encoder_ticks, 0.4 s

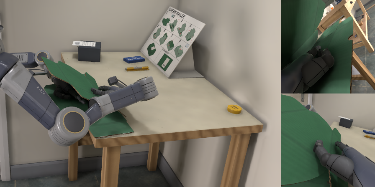R joints 38 55 -57 59 100 -92 -52, 498 -134 804, -37 34 -86, 32 92 22, 56, tips 80 77 75, 26 143 97, 4 153 102, -18 145 97, -40 123 85. L joints 57 37 -86 96 77 -53 -50, 447 25 746, 14 -33 -93, -29 89 -35, 54, tips 46 -85 63, 30 -148 91, 6 -158 95, -17 -149 93, -42 -124 83. Torso joints 467. Base. Camera -85 -1152 1389, 54 74 -40, 83 -56 9
2477,2677,1402,2722,3186,1003,1462,56,80,77,75,26,143,97,4,153,102,-18,145,97,-40,123,85,2701,2467,1065,3143,2919,1449,1481,54,46,-85,63,30,-148,91,6,-158,95,-17,-149,93,-42,-124,83,467,0,0,2048

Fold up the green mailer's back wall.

2458,2705,1433,2684,3185,1085,1368,61,85,71,77,26,143,97,4,153,102,-18,145,98,-40,122,85,2664,2490,1067,3121,2886,1433,1539,38,46,-84,63,18,-139,101,1,-147,107,-19,-139,104,-37,-122,86,467,0,0,2048
